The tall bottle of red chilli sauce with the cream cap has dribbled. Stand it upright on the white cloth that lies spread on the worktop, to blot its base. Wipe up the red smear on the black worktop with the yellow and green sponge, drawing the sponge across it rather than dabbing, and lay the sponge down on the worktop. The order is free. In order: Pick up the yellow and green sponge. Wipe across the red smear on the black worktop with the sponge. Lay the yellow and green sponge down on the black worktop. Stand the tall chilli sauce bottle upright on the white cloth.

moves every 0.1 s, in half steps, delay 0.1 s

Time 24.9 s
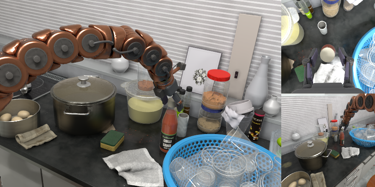C527 R536630486534587535572500430059e465558434

R502498503
hold
hold
R502480499
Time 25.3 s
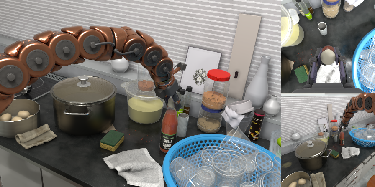C527 R537630487535587536572500430033e466559434

R499460498500500500494
R494438497
R483434491
R464448481
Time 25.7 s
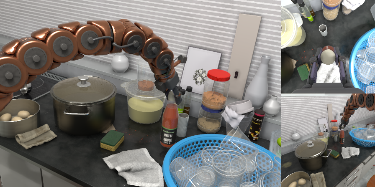C527 R536621486535587536572500430033e465556434

R446470473500498500500
R427486465
R416492458e420448488
R409494453499498503500e413456489
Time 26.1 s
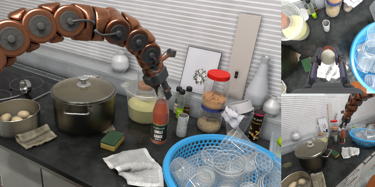C527 R524616480535586537572500431033e454544431

R407496449e416456486
R406496452e421456478
R405498455497498502500e426460475
R423500461498498501500e440470475
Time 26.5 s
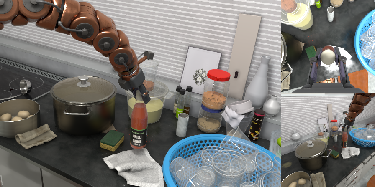C527 R504616470535586537573500432033e435535427

R437508469
R461522481
R481540490
R494546497
